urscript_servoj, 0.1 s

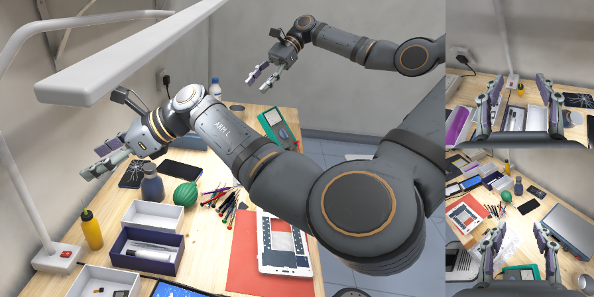R joints 47 -13 50 40 -87 102, 630 80 1030, 2 77 -64, 100 -3 0, 56. L joints -5 50 98 -6 -66 74, 520 599 1010, 48 71 -52, 83 -56 0, 66. Torso joints 817. Camera 21 672 1344, 66 -51 -55, -59 -81 4
servoj([0.8211, -0.2287, 0.8748, 0.7029, -1.5211, 1.7858]) # right
rq_move(121) # right
servoj([-0.0805, 0.8767, 1.7035, -0.1000, -1.1568, 1.2967]) # left
rq_move(97) # left
set_torso([0.817])

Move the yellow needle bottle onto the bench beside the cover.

servoj([0.8181, -0.2270, 0.8668, 0.7041, -1.5133, 1.7782]) # right
servoj([-0.0794, 0.8630, 1.6925, -0.1139, -1.1463, 1.2953]) # left
set_torso([0.793])
